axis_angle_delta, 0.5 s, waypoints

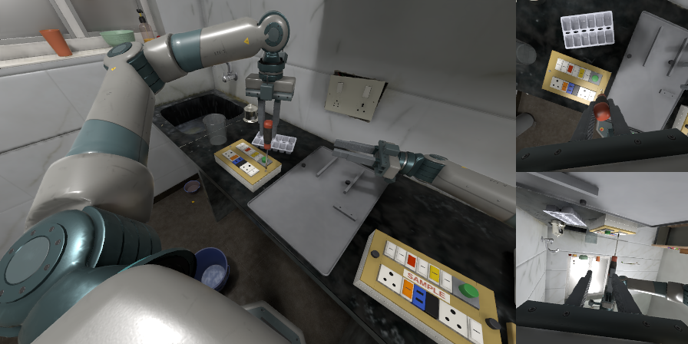R 656 77 1037, -17 98 0, -98 -17 0, 46. L 558 290 1076, 0 0 -100, 29 -96 0, 29. Base. Camera 124 45 1387, 59 39 -71, 55 -84 0

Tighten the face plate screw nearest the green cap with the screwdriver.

right position: 0.0 0.0 -0.1; rotation: 0.15 -0.95 0.27 0.2; gripper: 4.6
left position: 0.0 0.3 0.0; rotation: -0.01 0.00 1.00 67.6; gripper: 1.9
base: 0.0 0.0 0.0
